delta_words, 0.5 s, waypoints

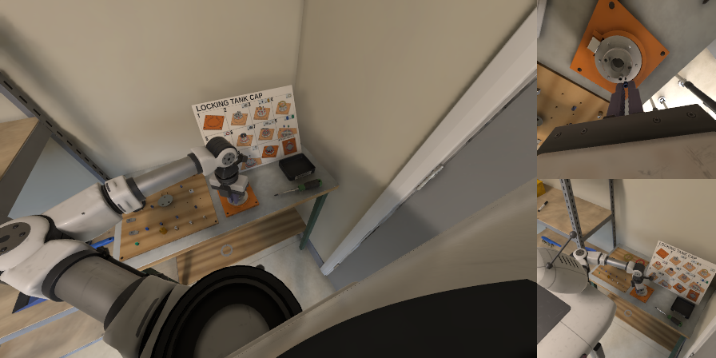R -124 536 358, 0 100 0, 97 0 -26, 8. Base. Camera 1389, 0 76 65, 100 0 0

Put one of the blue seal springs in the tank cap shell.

R down 19 away 1 tipaway 0 close 8
